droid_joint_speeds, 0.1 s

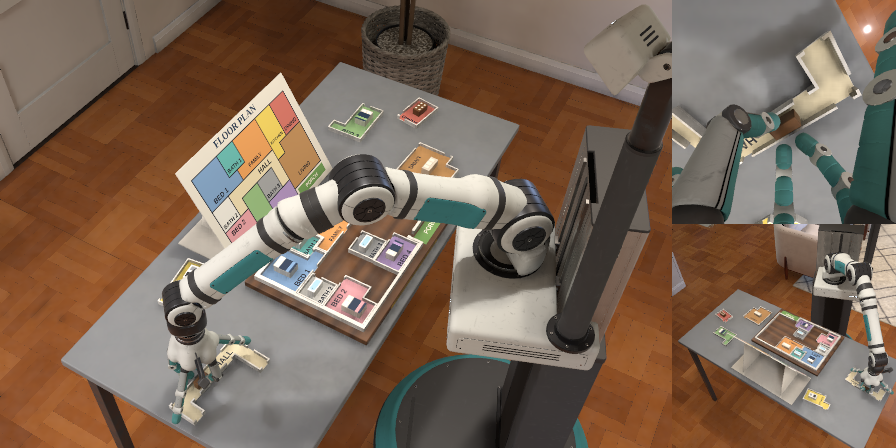R joints -24 58 70 0 52 49, 667 269 38, 0 0 -100, 91 -42 0, 25, tips 0 -21 146, 113 -36 129, 12 17 147, -12 16 147, -113 -37 129. Torso joints 684. Base. Camera 238 1097 1505, 11 -66 -75, -99 -17 0

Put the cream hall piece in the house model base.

[0.00, 0.05, -0.02, 0.00, -0.04, 0.00, 0.84, 0.000, 0.000, 0.000, 0.000, 0.000, 0.000, 0.000, 0.000, 0.000, 0.000, 0.000, 0.000, 0.000, 0.000, 0.000, 0.000, 0.000, 0.000, 0.00]
